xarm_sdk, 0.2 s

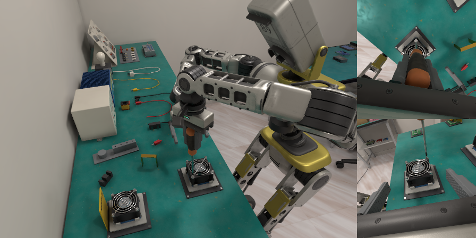R 382 -81 125, 11 92 -38, 99 -12 0, 110. L 436 48 227, 0 1 -100, 46 -89 -1, 29. Base. Camera 649 517 694, -28 -76 -59, -93 37 -3
right.set_servo_cartesian([382.0, -80.9, 125.3, -179.4, -67.9, 82.4])
right.set_gripper_position(850)
left.set_servo_cartesian([435.9, 48.3, 226.7, -179.7, -0.2, 27.4])
left.set_gripper_position(226)
base.move(0.0, 0.0, 0.0)

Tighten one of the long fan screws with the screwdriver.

right.set_servo_cartesian([381.8, -81.1, 125.5, -179.4, -67.9, 82.4])
left.set_servo_cartesian([436.8, 49.2, 226.7, -180.0, -0.5, 54.9])
left.set_gripper_position(2)
